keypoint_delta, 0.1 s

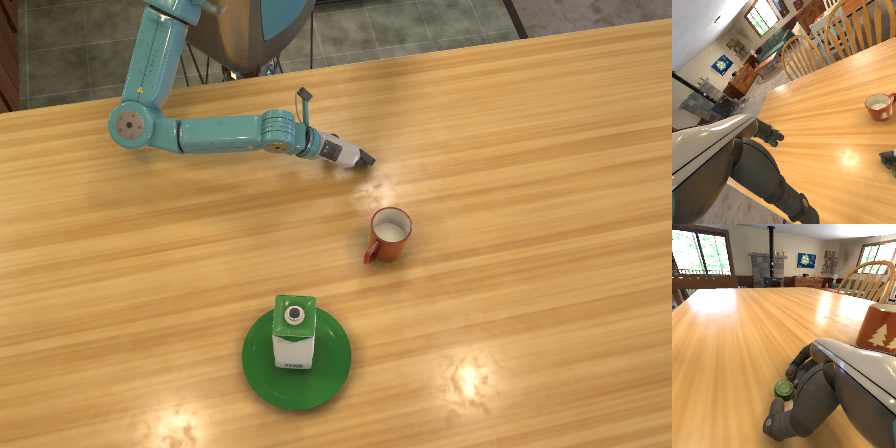R 101 1245 841, 32 79 53, 85 0 -52, 23, tips 16 21 107, 17 73 108, 6 44 74. L 188 849 959, 0 100 0, -85 0 53, 96, tips 15 12 123, 21 -106 124, 4 -106 125. Camera 1246, 4 88 47, 100 -5 0

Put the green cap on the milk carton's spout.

R500502501497500504505500499t500500500i500501500m500500501 L500500500
